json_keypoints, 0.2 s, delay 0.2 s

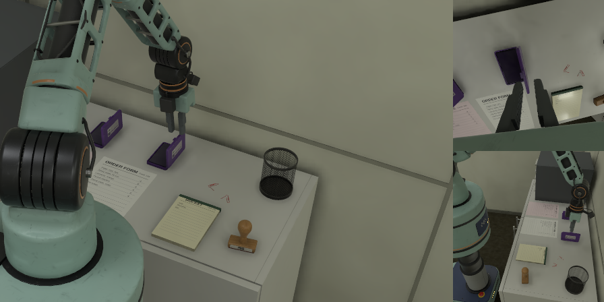R 615 38 87, 0 -12 -99, 0 -99 12, 18. Camera -724 -554 1191, 75 26 -62, 39 -92 9
{"arm": {"points": [614.6, 52.6, 206.1, 614.8, 56.7, 84.7, 614.6, 18.9, 89.4]}}

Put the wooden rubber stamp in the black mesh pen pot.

{"arm": {"points": [554.6, -29.2, 223.8, 554.6, -3.2, 101.0, 554.3, -76.2, 107.4]}}
